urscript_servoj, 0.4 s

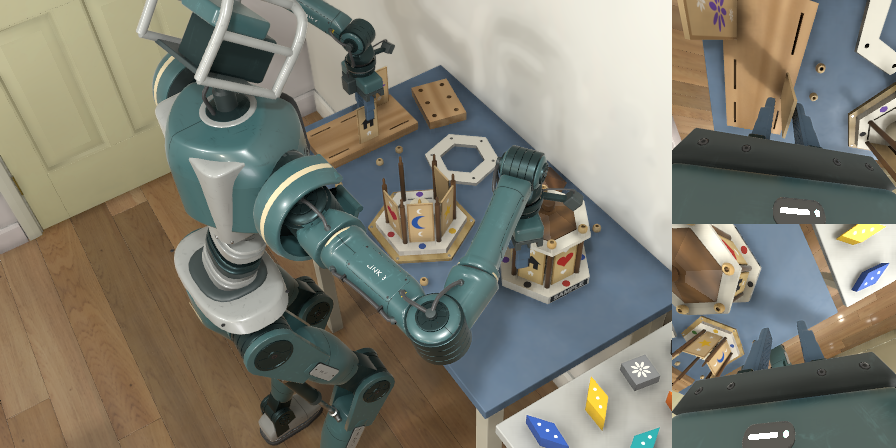R joints 108 89 -94 118 -83 102 -126, 340 -412 242, 0 0 -100, -42 -91 0, 36. L joints 107 46 -123 112 -85 67 58, 418 206 114, -1 0 -100, -6 -100 0, 26. Torso joints 406. Base. Camera -323 -1111 1413, 28 61 -74, 84 -53 -12
servoj([1.8808, 1.5527, -1.6474, 2.0559, -1.4570, 1.7729, -2.1959]) # right
rq_move(171) # right
servoj([1.8743, 0.7974, -2.1494, 1.9505, -1.4888, 1.1696, 1.0111]) # left
rq_move(196) # left
set_torso([0.406])
set_base([0.000, 0.000, 0.0000])

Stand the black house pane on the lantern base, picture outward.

servoj([1.8702, 0.8020, -2.1518, 1.9567, -1.5041, 1.1579, 1.0176]) # left
rq_move(255) # left
